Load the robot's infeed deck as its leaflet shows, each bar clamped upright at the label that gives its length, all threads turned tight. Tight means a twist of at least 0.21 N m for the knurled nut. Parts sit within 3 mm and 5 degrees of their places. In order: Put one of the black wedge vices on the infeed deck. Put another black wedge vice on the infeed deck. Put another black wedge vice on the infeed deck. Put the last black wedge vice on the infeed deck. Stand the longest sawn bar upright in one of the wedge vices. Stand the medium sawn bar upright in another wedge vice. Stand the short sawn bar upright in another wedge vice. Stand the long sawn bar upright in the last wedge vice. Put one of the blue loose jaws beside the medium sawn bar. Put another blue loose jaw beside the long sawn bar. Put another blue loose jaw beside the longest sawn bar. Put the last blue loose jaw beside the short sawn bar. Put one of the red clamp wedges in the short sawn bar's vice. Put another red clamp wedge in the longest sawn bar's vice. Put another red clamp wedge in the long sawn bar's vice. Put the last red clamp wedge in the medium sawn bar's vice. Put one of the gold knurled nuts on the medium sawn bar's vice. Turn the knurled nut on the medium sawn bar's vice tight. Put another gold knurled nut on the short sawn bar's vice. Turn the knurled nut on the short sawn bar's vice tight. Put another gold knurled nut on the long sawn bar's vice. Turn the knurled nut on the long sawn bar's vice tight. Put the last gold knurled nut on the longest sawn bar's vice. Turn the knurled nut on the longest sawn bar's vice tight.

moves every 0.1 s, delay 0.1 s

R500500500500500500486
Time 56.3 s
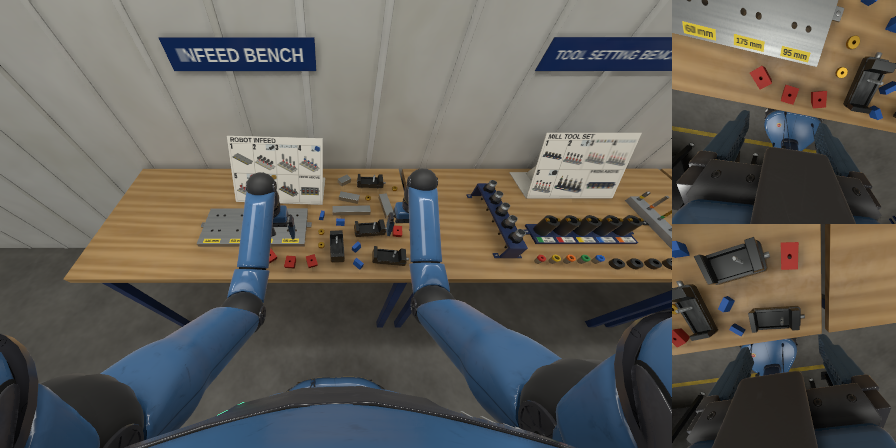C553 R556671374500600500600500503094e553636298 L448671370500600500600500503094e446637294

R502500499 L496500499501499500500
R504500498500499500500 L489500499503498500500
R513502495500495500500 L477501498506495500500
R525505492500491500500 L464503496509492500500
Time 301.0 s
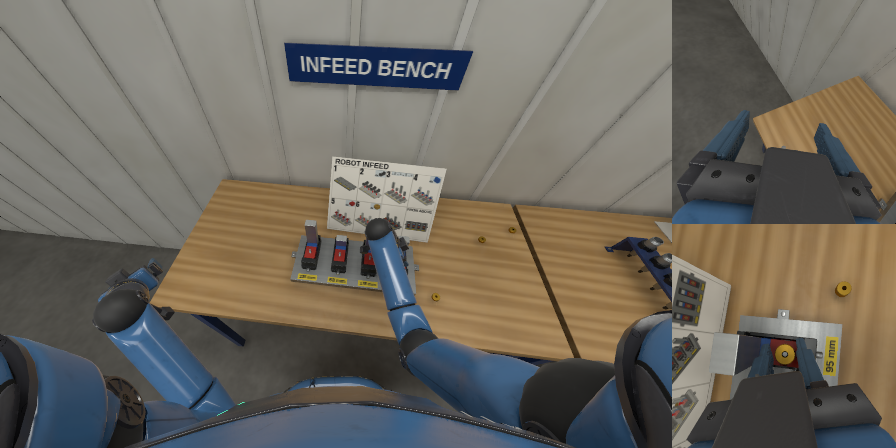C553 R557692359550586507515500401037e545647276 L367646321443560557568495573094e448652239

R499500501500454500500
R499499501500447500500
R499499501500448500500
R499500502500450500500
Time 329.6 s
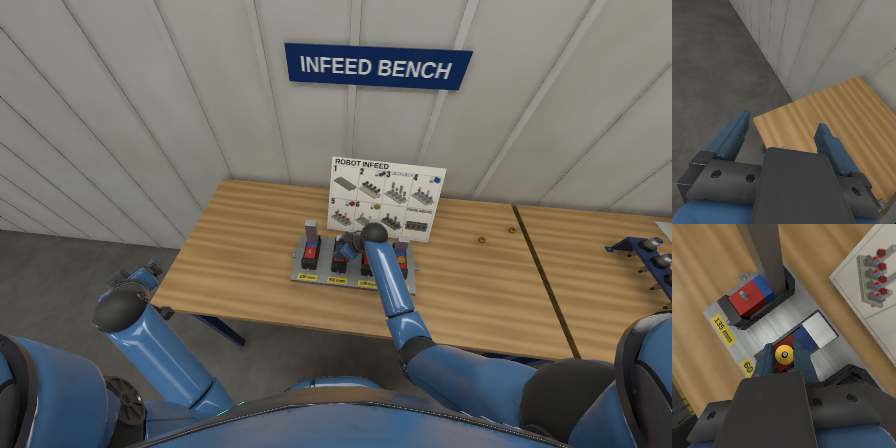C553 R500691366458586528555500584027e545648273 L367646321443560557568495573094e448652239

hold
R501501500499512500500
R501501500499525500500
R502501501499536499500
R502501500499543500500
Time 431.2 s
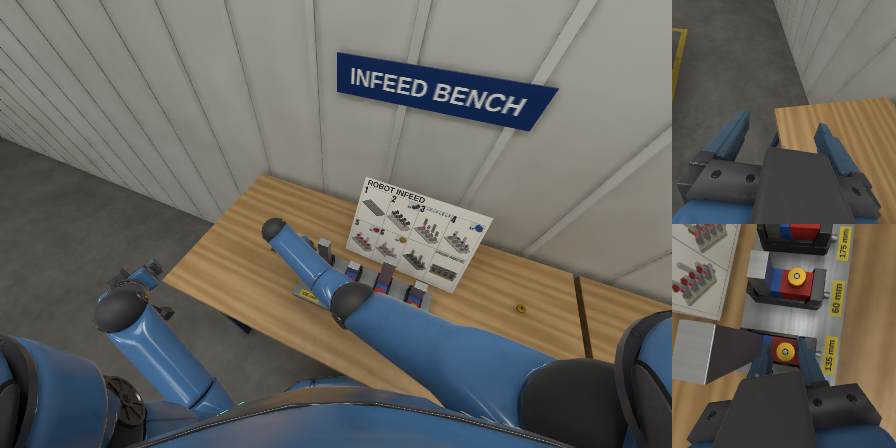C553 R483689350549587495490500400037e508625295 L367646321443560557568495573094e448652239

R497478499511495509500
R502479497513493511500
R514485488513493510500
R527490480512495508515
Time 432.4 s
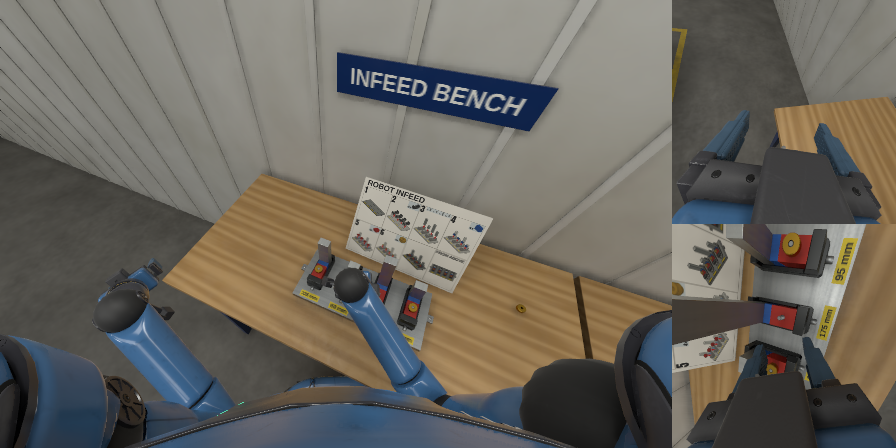C553 R525679322528592528496530405052e552652247 L367646321443560557568495573094e448652239

R562503470494507494500
R563503473493507494500
R564503475491508494500
R565503477490509494500
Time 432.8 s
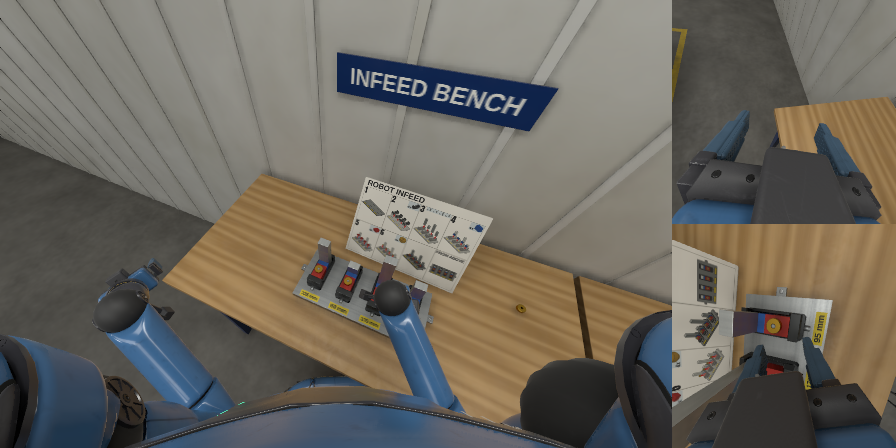C553 R553681309537591516488522403052e559650230 L367646321443560557568495573094e448652239

R565503481489509495500
R565504484488509497500
R565504488489508499500
R566505492491507499500
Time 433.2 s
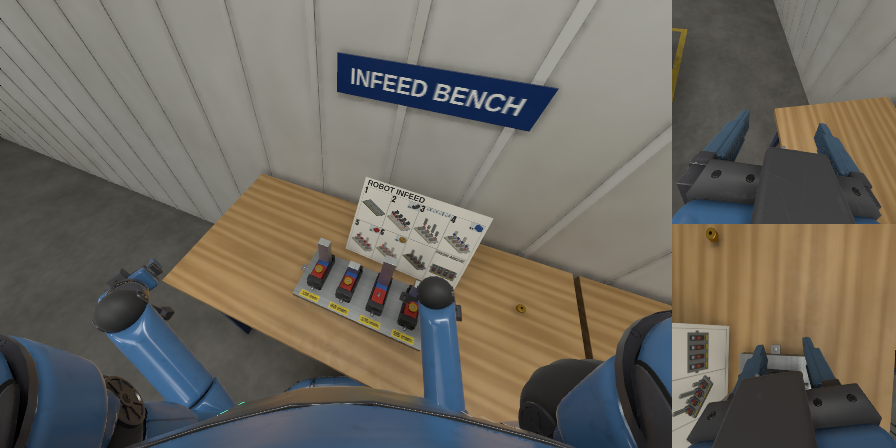C553 R581682302542591496476507403052e551650227 L367646321443560557568495573094e448652239

R566506498495506498500
R565506505498504497500
R565507512499503497500
R563508518499503497500
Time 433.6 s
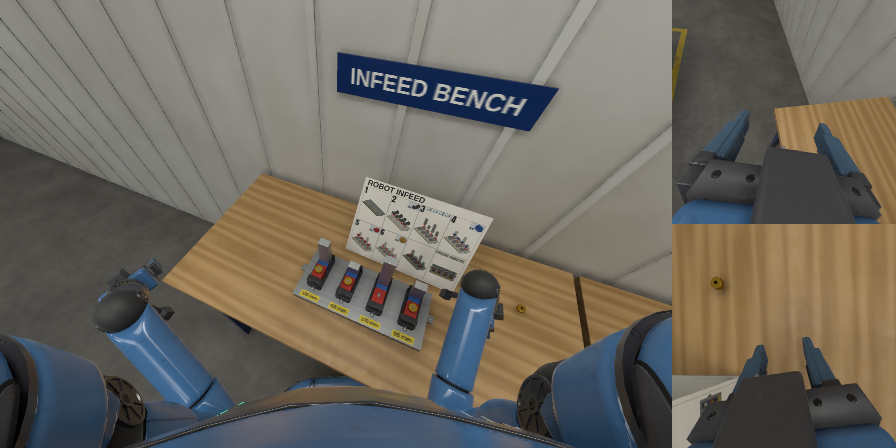C553 R609685302542590487469501405052e548652239 L367646321443560557568495573094e448652239

R561509524499503497500
R559510529499502497500
R556512533499502497500
R552514534499502498500
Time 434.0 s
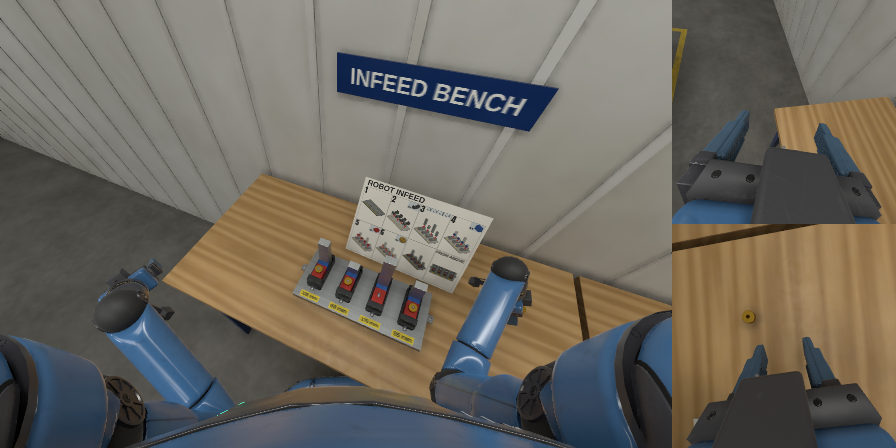C553 R635689313545588483465500406052e559651257 L367646321443560557568495573094e448652239

R543515528499501498500
R533516521
R519513511500500499500
R509508504
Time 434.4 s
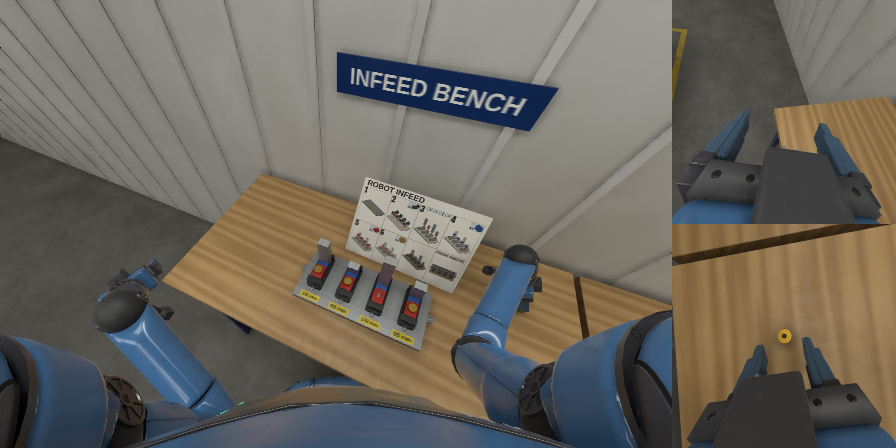C553 R651696324546587481463499407052e573646273 L367646321443560557568495573094e448652239

R503504500
hold
R500501500
hold
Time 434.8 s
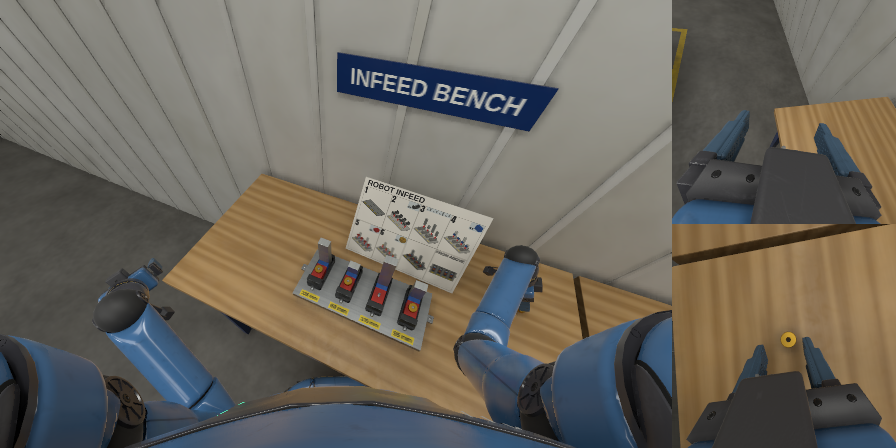C553 R653698324546587481463499407052e575645274 L367646321443560557568495573094e448652239

hold
hold
R501503498
R502507496
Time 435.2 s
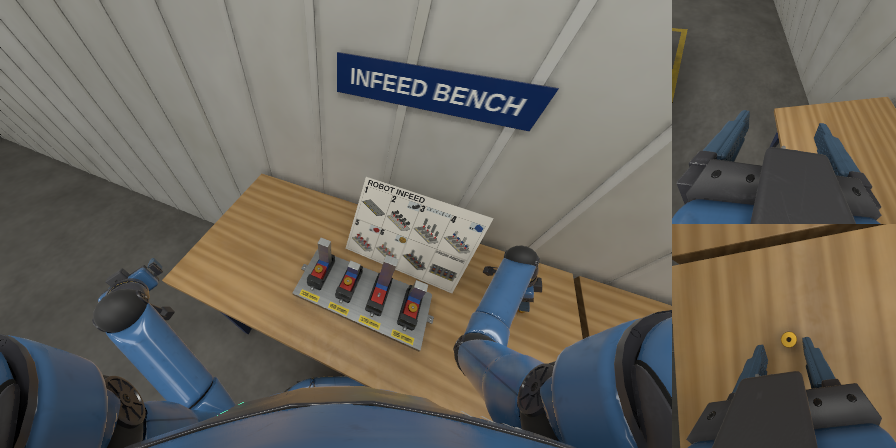C553 R653698324546587481463500407052e574645274 L367646321443560557568495573094e448652239

R504512495
R506516494
R507516494
R507514495
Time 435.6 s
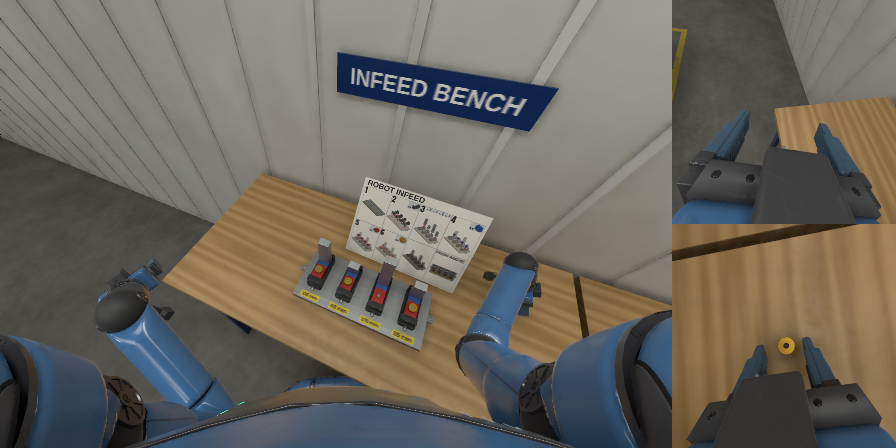C553 R655704322546587481463499407052e575645274 L367646321443560557568495573094e448652239

R505510498501500500500
R502505499
R500502499
hold
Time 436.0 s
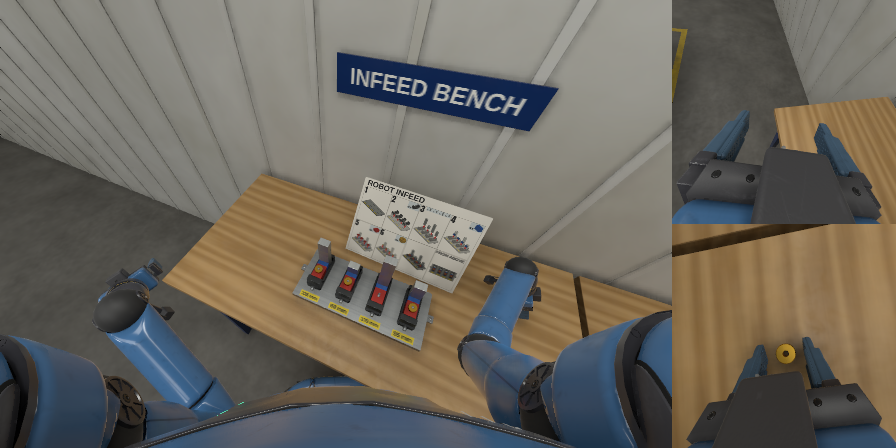C553 R657708321546587482463500407052e576645274 L367646321443560557568495573094e448652239

hold
R500499500500500500460
R500499500500500500460
R500500500500500500460
hold
R500500500500500500460
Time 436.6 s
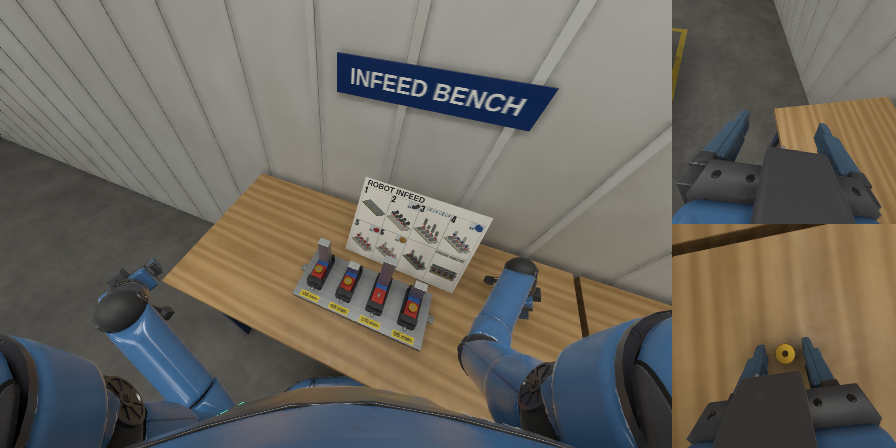C553 R657708321546587482463500407043e576645274 L367646321443560557568495573094e448652239

R500499500500500500465
hold
hold
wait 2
R500496500
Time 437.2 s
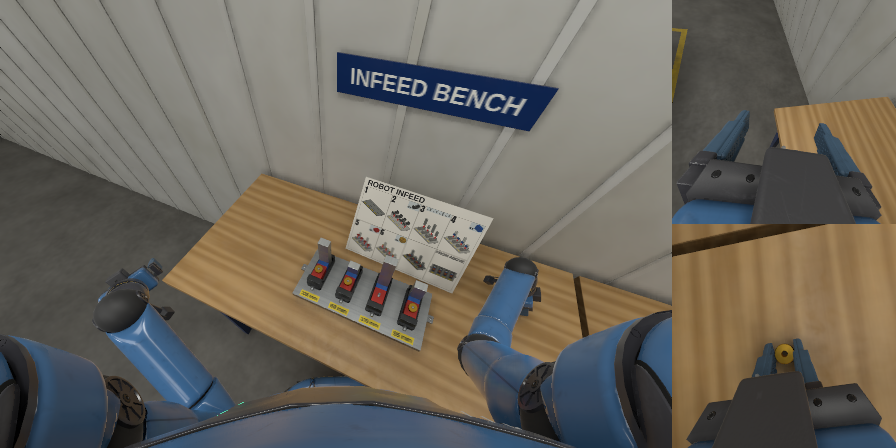C553 R657708321546587482463500407027e576645274 L367646321443560557568495573094e448652239

R500491500
R498480500
R493470499499498501500
R480463500499491503500
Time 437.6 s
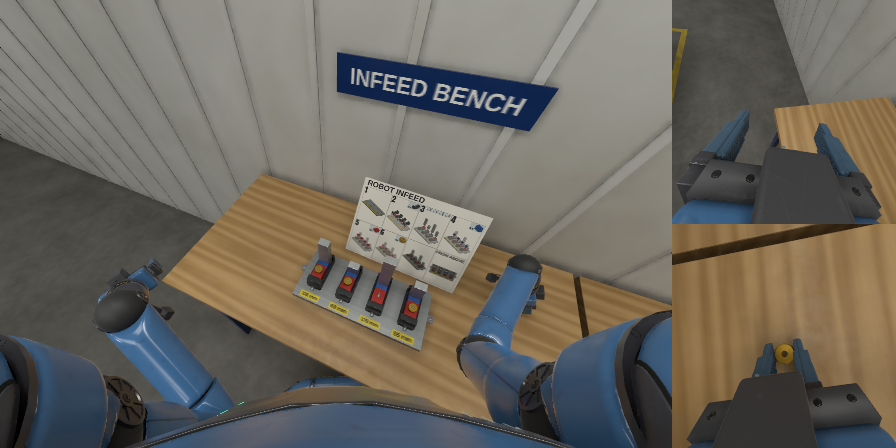C553 R656702321546587482463500407027e575645273 L367646321443560557568495573094e448652239

R466461501499483505500
R454462502498476507500
R447464502498471509500
R443468502498467509500
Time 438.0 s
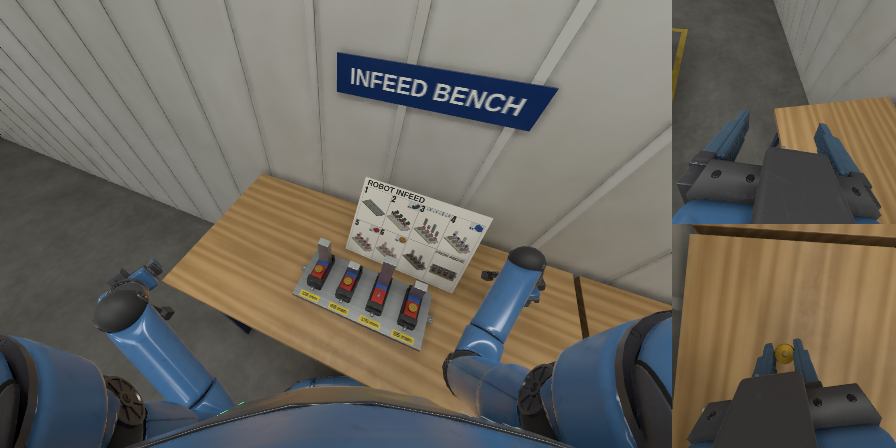C553 R640685322542590493492496400027e567649266 L367646321443560557568495573094e448652239

R442472501498465508500
R443476501498464507500
R444479500499463507500
R444482499500462506500
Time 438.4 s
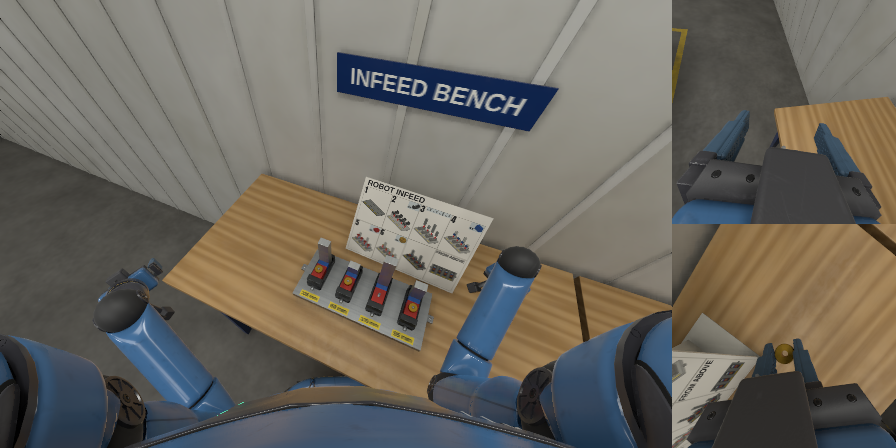C553 R615673322531594511544496410027e558652256 L367646321443560557568495573094e448652239

R444484498501462505500
R445488496502463504500
R445491495503463504500
R444493494503462503500
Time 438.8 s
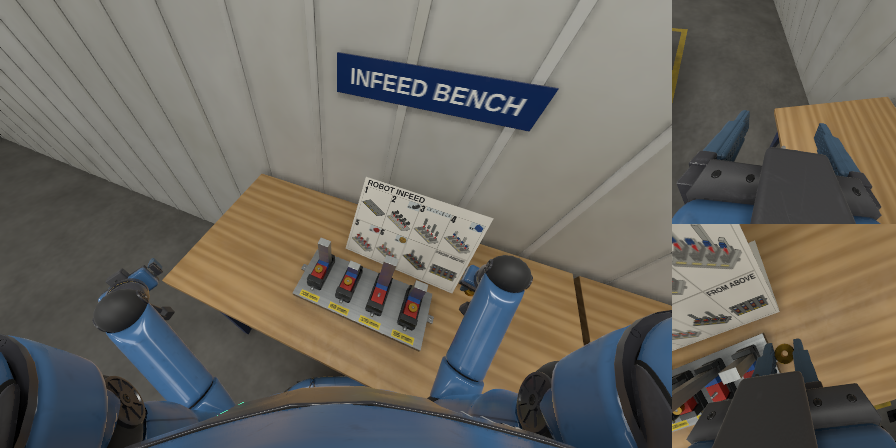C553 R591666321515595526585501448027e552652246 L367646321443560557568495573094e448652239

R443496493504462503500
R441501494505462503500
R440505496506463502500
R438511500507463501500
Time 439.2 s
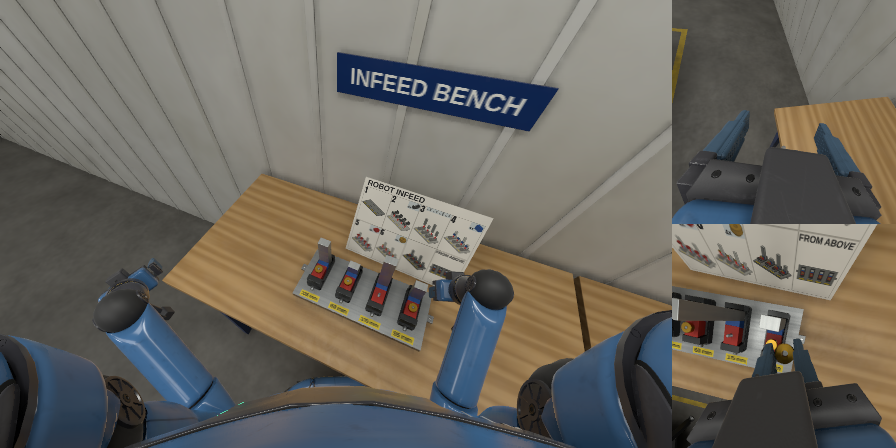C553 R566665318494594535600505502027e547651234 L367646321443560557568495573094e448652239

R438517506508463502500
R442526514509465502500
R449532520509469502500
R464533522506478501500
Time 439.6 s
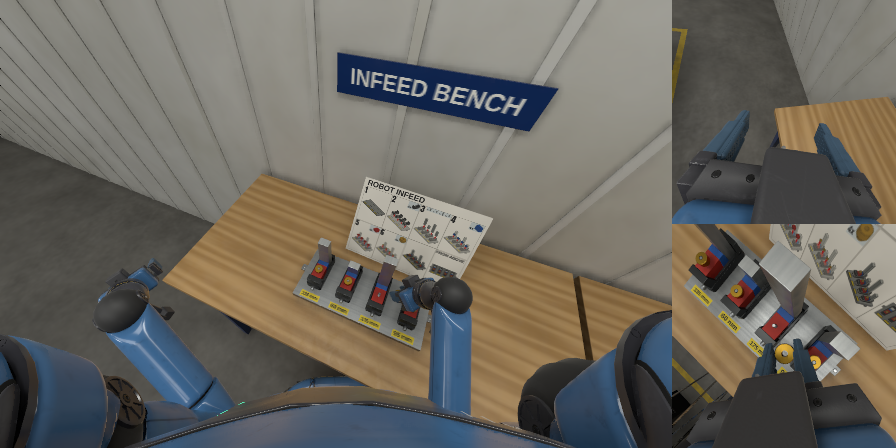C553 R540674322474589537585503553027e549650225 L367646321443560557568495573094e448652239

R479530521504486501500
R490521513503493501500
R497511505
R499504501
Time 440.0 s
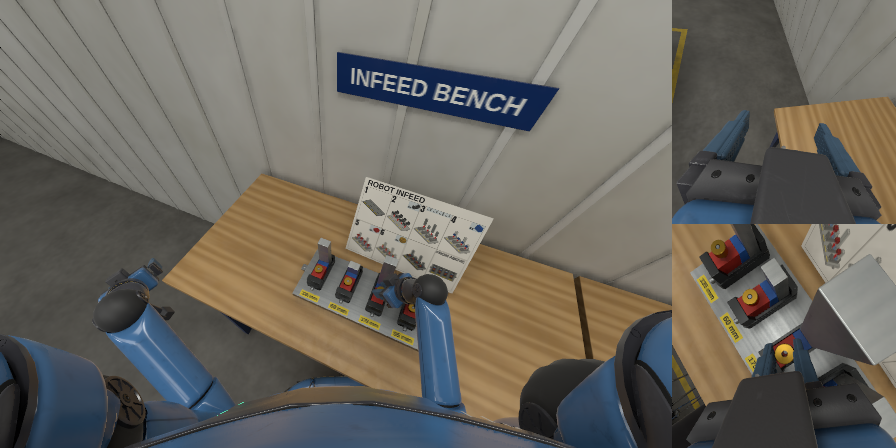C553 R532685328466587536574500568027e552650228 L367646321443560557568495573094e448652239

R500502500
hold
hold
R500500500
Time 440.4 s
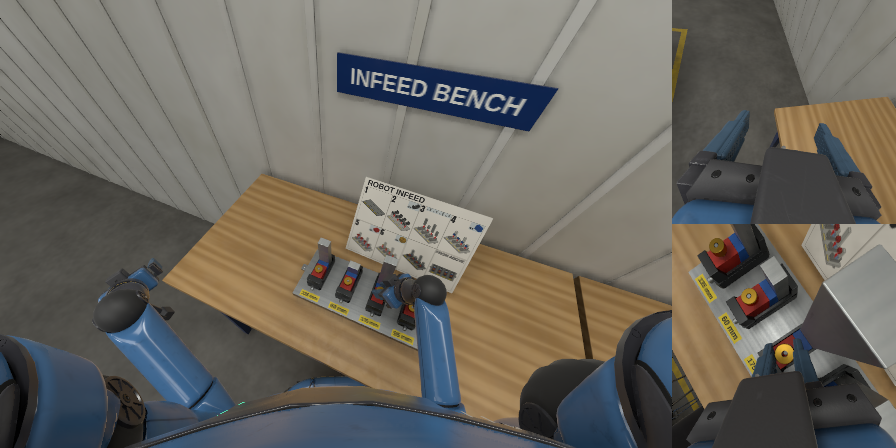C553 R532686329466587537574500567027e552650229 L367646321443560557568495573094e448652239

hold
hold
R500501499
R500503499
R500504500
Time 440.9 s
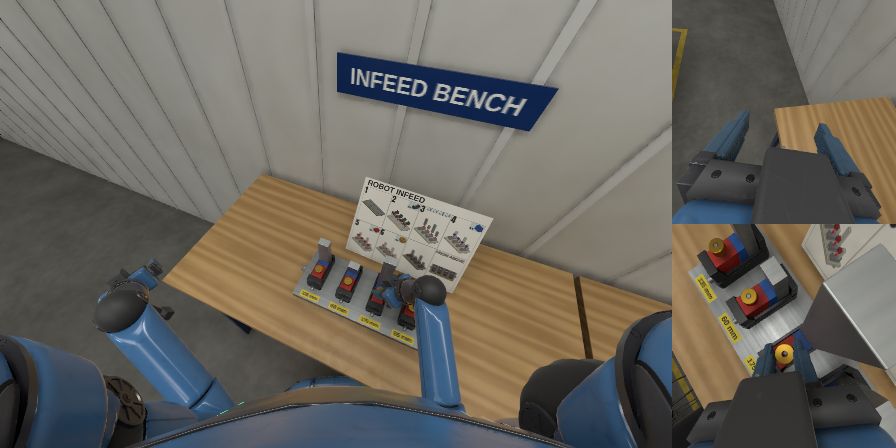C553 R532686329466587537574500567027e552650229 L367646321443560557568495573094e448652239

R500505500
R500505499
R500505499
R500505500
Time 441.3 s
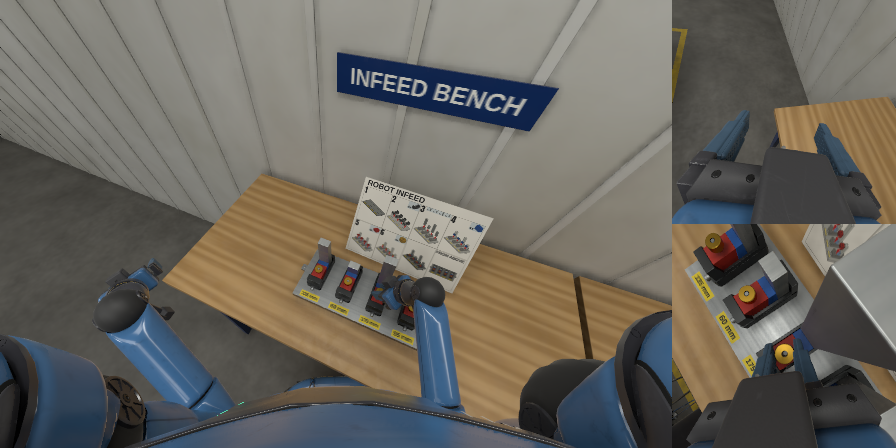C553 R532689328466587537574500567027e552650228 L367646321443560557568495573094e448652239

R500505500
R500504500
hold
hold
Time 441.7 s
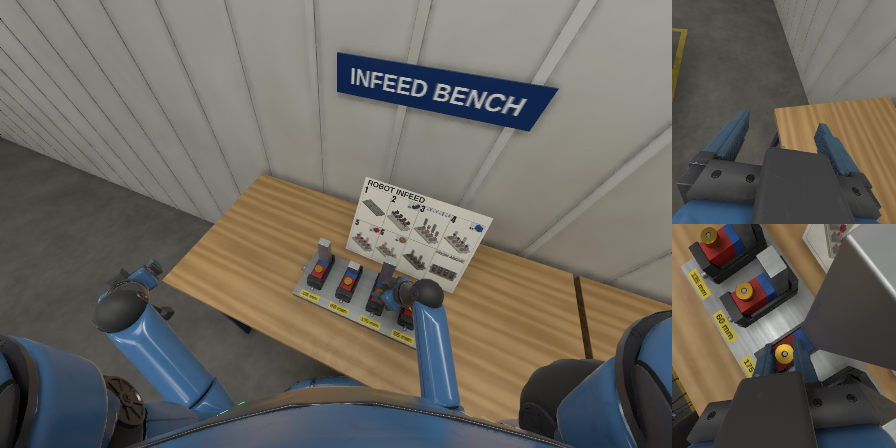C553 R532691329466587537574500567027e552650228 L367646321443560557568495573094e448652239

R500501501500512500500
R500501501500524500500
R501501501500532500500
R501501501499537501500
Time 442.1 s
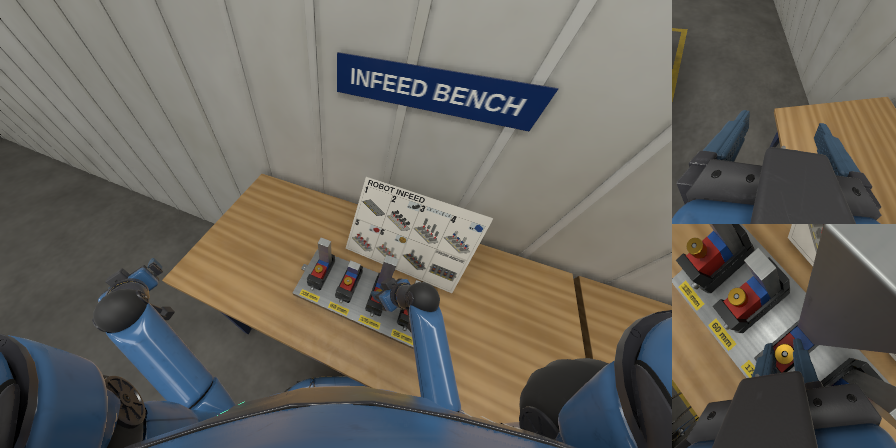C553 R532691329474587542585500553027e553650225 L367646321443560557568495573094e448652239

R501501501499539501500
R501501500500540501500
R501501500500541501500
R502501500500544501500
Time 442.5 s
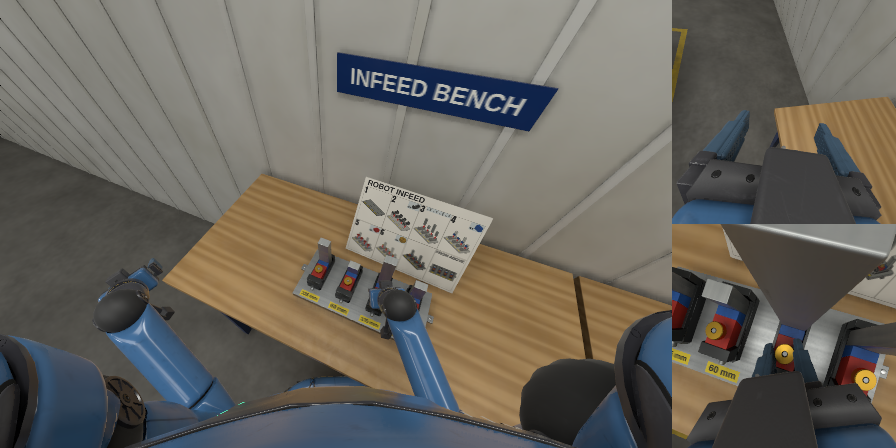C553 R533691329501587550600500498027e560649225 L367646321443560557568495573094e448652239

R502501499500548501500
R502501499500552500500
R501501499500554501500
R501501498500550501510
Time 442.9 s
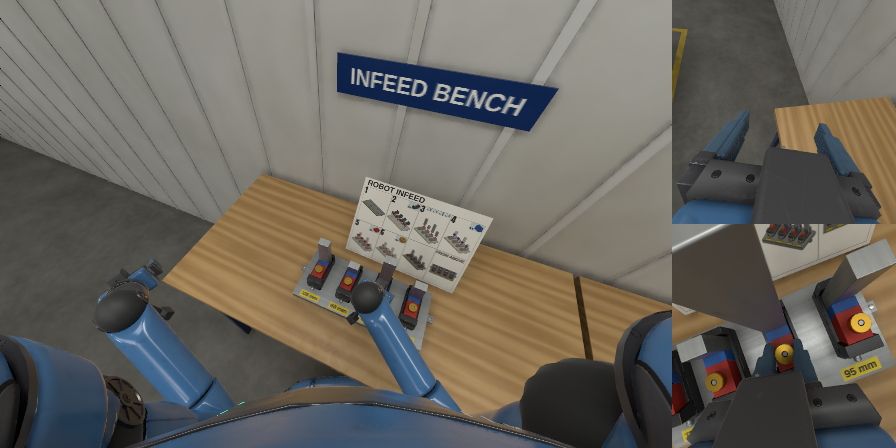C553 R534691329534587537574499433027e556652240 L367646321443560557568495573094e448652239

R500501499500539500508
R500501499500521500500
R499500500501498501500
R499499501501477501500
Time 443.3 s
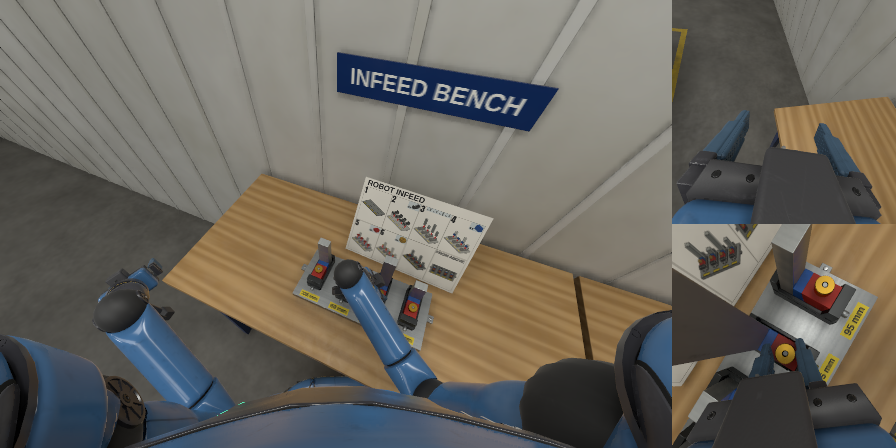C553 R535691328549586512526499403035e548652253 L367646321443560557568495573094e448652239

R500499501500462501500
R500499501500454501500
R499500501500452500500
R498500502501453500500
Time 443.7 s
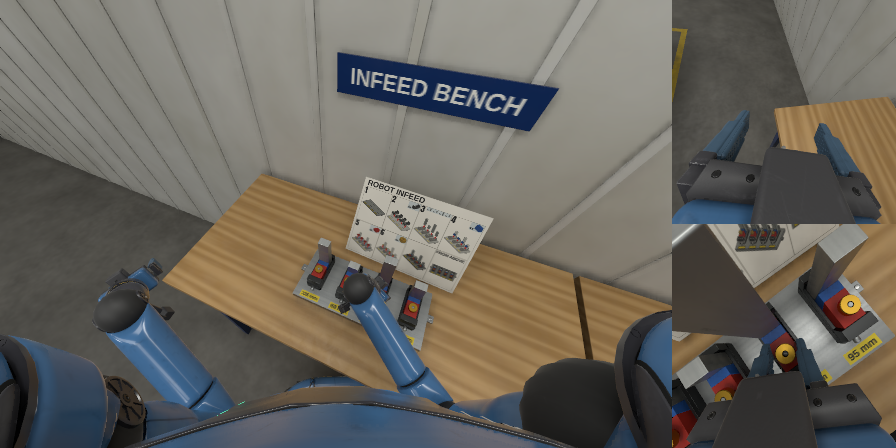C553 R534691329535587534570500428035e555652242 L367646321443560557568495573094e448652239

R497500502501455501500
R497500501500456500500
R498499500500458500500
R498499500501460500500
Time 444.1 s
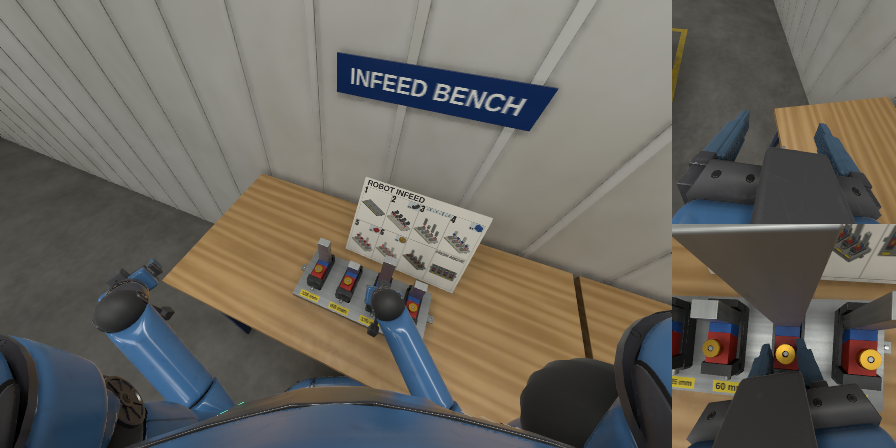C553 R533691329505587549599500490035e560650227 L367646321443560557568495573094e448652239

R498500500501460500500
R498500500500460500500
R498500499500463500465
R499500499501469500500
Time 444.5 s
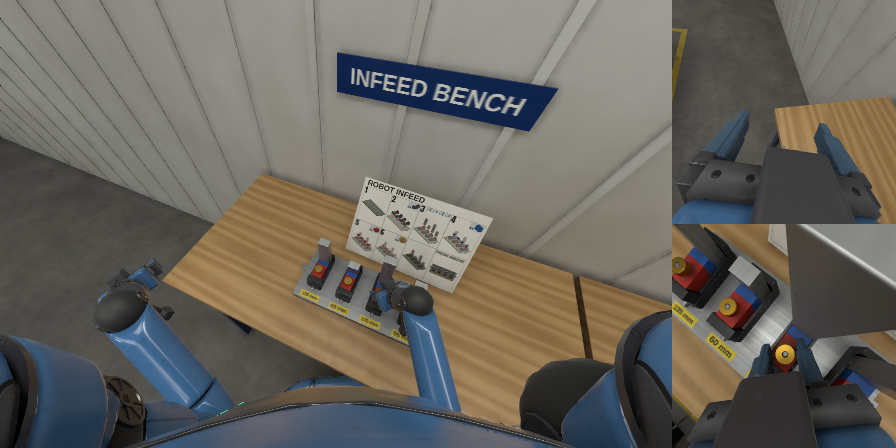C553 R532691329475587543588501548035e554650225 L367646321443560557568495573094e448652239

R500500500501483500500
R500500500500504500500
R501500500499522499500
R502500500499533499500
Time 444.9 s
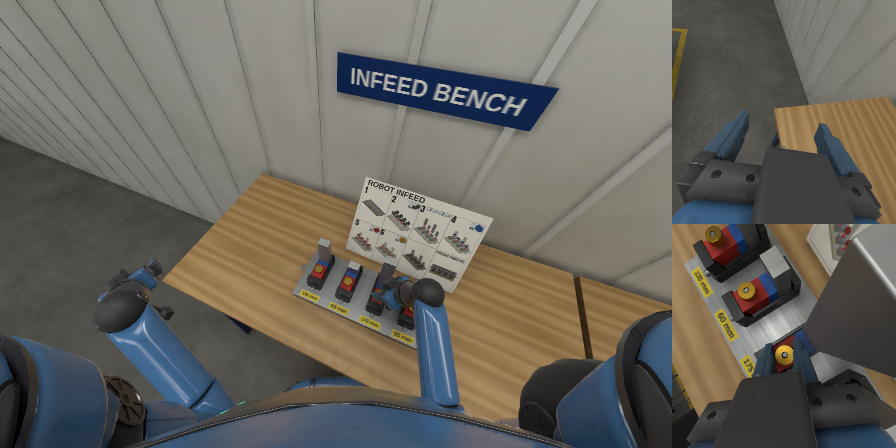C553 R532691329466586537574501567027e552650227 L367646321443560557568495573094e448652239

R502500500500538500500
R502500500500540500500
R502500499500540500500
R502500499500541500500
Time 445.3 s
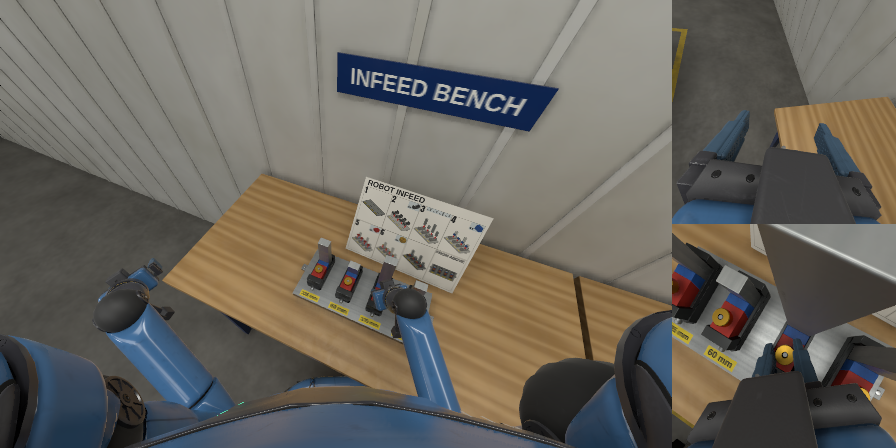C553 R533691329490587549598500519027e558649223 L367646321443560557568495573094e448652239

R502500499499543500500
R501501498499545501500
R501501498500547501500
R501501498500548500500
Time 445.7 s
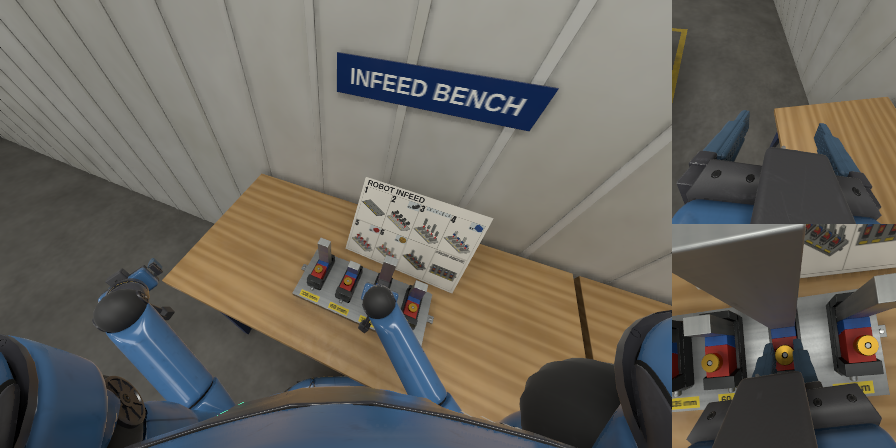C553 R534691329522587544590499456027e559651234 L367646321443560557568495573094e448652239

R500501498500548500500
R500500498501544500510
R499500498501534500508
R498500499500518500500
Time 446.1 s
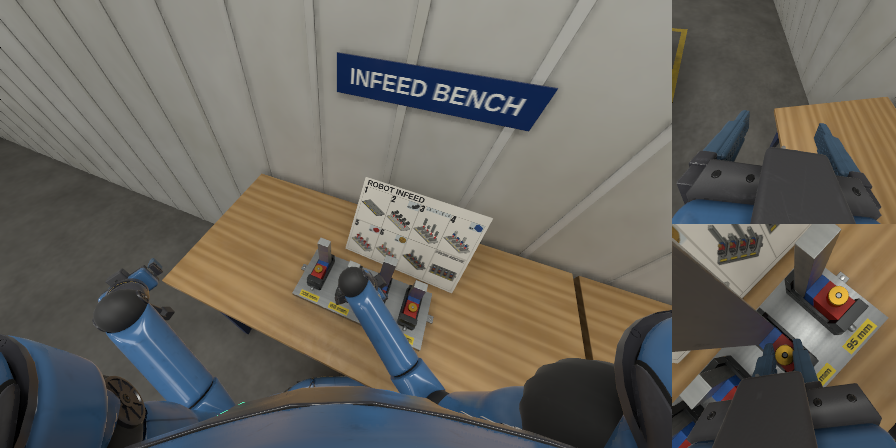C553 R535691328546587520540499408027e550652250 L367646321443560557568495573094e448652239

R498500500500496501500
R499500501501477501500
R499500501501462501500
R499499501501454500500
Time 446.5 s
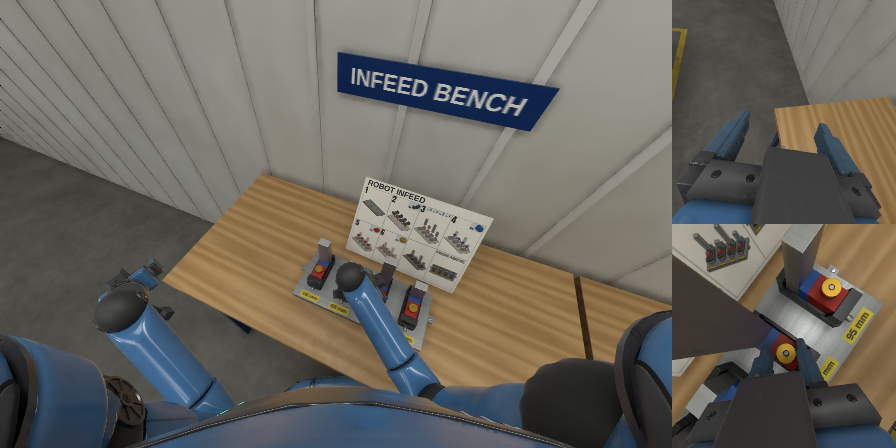C553 R535691328545587520541499409035e550652249 L367646321443560557568495573094e449652239

R499499501500452500500
R499500502500453500500
R498500502501455500500
R497500501501456500500
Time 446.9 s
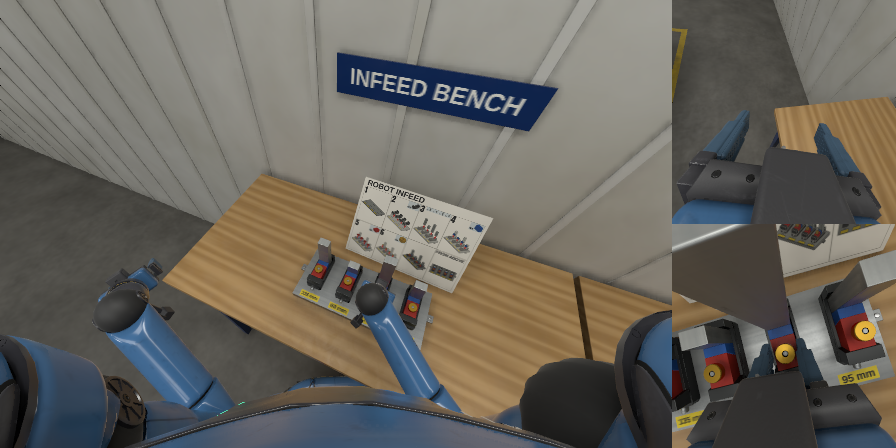C553 R533691329521587544590500457035e559651234 L367646321443560557568495573094e448652239

R497500500500458500500
R498499499500460500500
R499500499500460500500
R498500500501459500500
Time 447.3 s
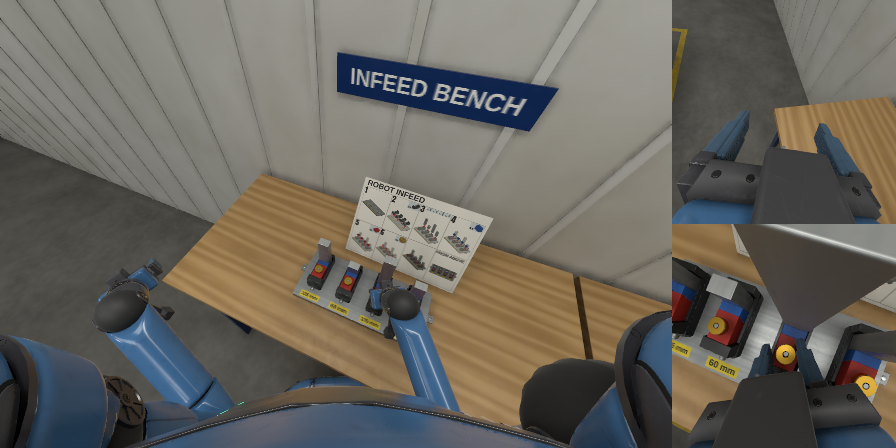C553 R533691329490587548598500520035e557649224 L367646321443560557568495573094e448652239

R498500500501463500465
R499500499500469500500
R499500499500483500500
R500500500500504500500
